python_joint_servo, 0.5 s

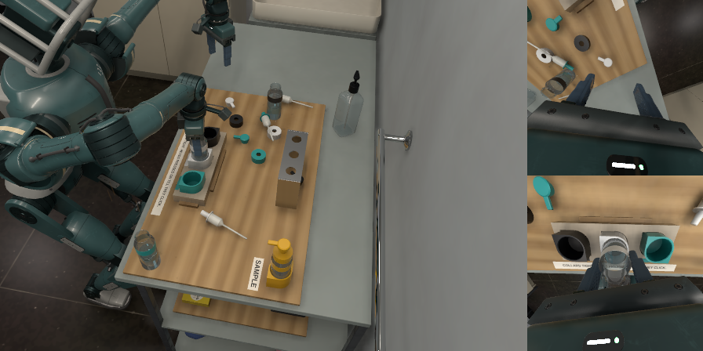R joints 121 8 -111 100 -60 71 67, 378 29 117, 0 1 -100, 25 -97 -1, 49. L joints 131 71 -108 113 -69 104 -87, 369 332 204, 0 0 -100, -76 65 0, 70. Torso joints 261. Base. Camera 681 -761 1004, -9 63 -78, 98 18 3
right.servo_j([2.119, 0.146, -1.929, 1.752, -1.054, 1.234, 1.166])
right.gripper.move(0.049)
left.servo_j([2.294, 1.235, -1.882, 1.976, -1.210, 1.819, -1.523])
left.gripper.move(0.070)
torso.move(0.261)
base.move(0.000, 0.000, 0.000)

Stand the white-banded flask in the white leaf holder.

right.servo_j([2.115, 0.144, -1.934, 1.755, -1.061, 1.226, 1.170])
right.gripper.move(0.065)
